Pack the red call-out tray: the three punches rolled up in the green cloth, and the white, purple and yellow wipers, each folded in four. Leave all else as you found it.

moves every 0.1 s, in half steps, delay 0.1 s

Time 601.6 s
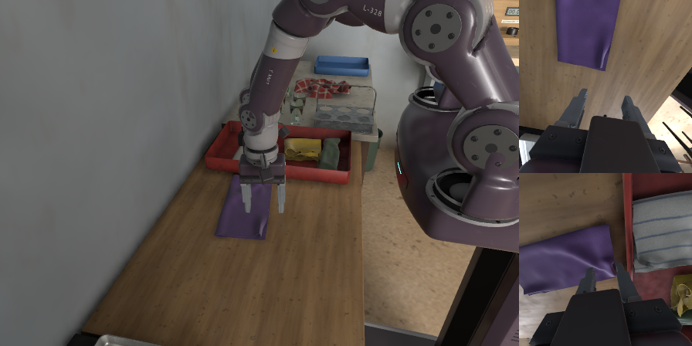C533 R493646476500600496519504598039e531530467 L500627408504600497600496493065e525510392

R494518502 L510450446501490502500
R498518501 L509452442501488502505
R502518499 L511452439501488502500
R500518500 L511452441501488502504
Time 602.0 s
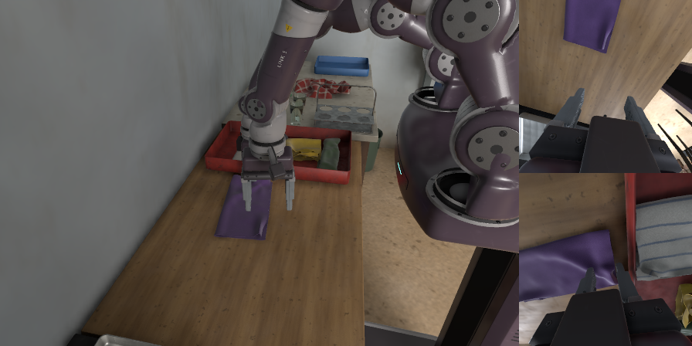C533 R492650477500600495518505598039e530535468 L502616396502600499600498501075e530499382

R500516500 L511456447501490502500
R502512499 L509464454501492502500
R502508499 L508474467498494501500
R500506500 L505482478498496501500
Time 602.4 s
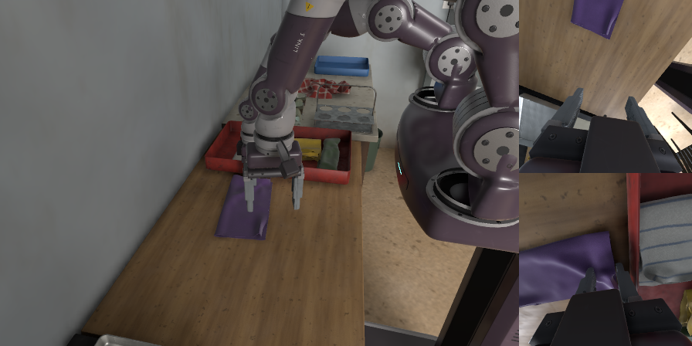C533 R492654477499600496518505598039e529538468 L504608386500600501600500508079e536490373

R500502500 L503490489
hold
hold
hold
R502500499
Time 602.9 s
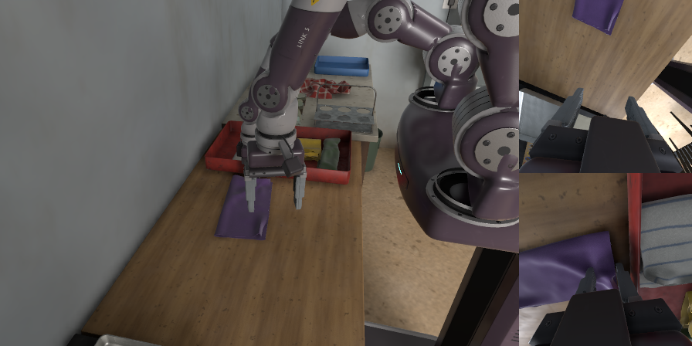C533 R491654477499600496518504598039e529539468 L504606384500600500600500509079e538489371

R502502499
R502504499
R501504498
R501504498
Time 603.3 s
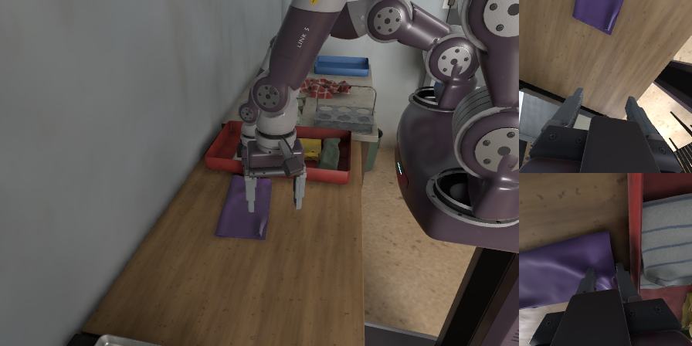C533 R491655477499600496518504598039e529540469 L504606384500600500600500509079e538489371

R502506499
R502504499
hold
hold
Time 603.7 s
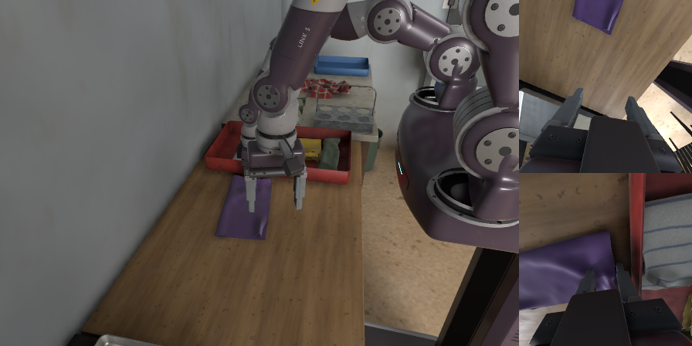C533 R491656477499600496518504598039e528540468 L504606384500600500600500509079e538489371

R501504498498500501497
hold
R500506494500500500496
hold
R502504491499500502495
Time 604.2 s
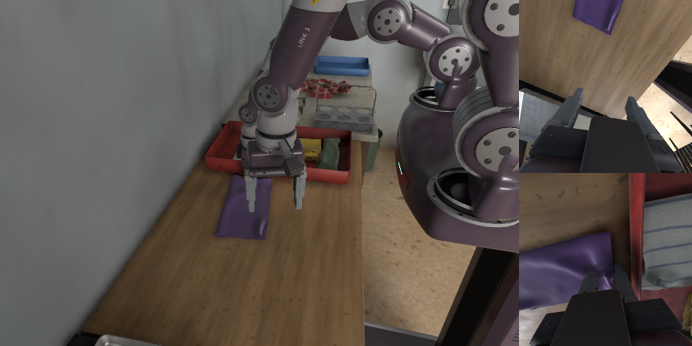C533 R491656477499600496518504598033e528541468 L504606384500600500600500509079e538489371

R502504491
R502504493500502500496
R502504491
R502504493500500500496
